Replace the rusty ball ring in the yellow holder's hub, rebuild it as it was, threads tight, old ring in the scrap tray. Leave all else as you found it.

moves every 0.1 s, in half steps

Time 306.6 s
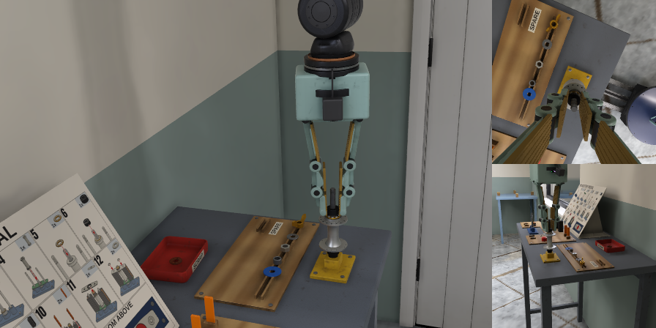C522 R531620491500600500598500482020e600447455

R500500500500582502500
R500500500500582500500
R500500500500582500500
R500500500500582500500
R500500500500582500500
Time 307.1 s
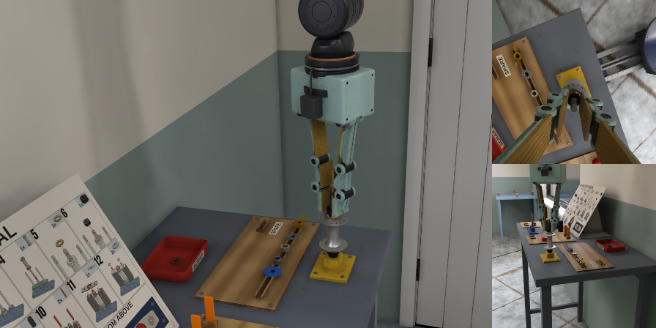C522 R531620491500600500559500419020e601447455

R500500500500580500500
R500500500500582500500
R500500500500582500500
R500500500500582500500
R500500500500572500500
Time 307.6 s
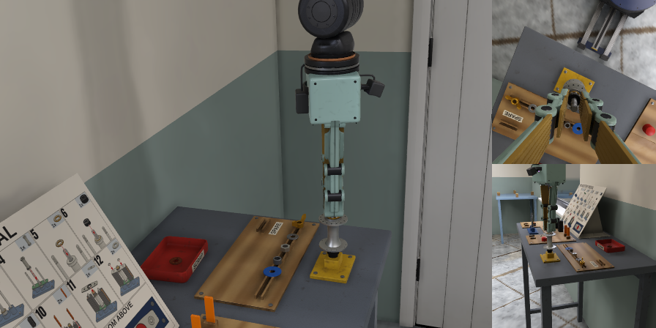C522 R531620491500600500488500401020e601447455

R500500500500542500500
hold
hold
R500500500500500500513
hold
